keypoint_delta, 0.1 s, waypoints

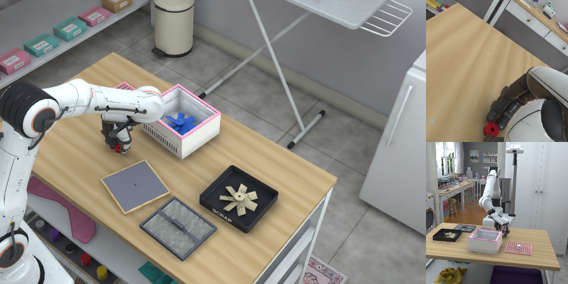R -231 1296 1235, 0 100 0, -69 1 73, 18, tips 21 46 176, 33 86 178, 9 85 177, -14 59 81, -31 59 73. Base. Camera 1318, 4 71 70, 100 -6 0

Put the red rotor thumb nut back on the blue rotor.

R510430500489500511511500489t501511497i499495498m500495498r499502499l500500499 B500500500
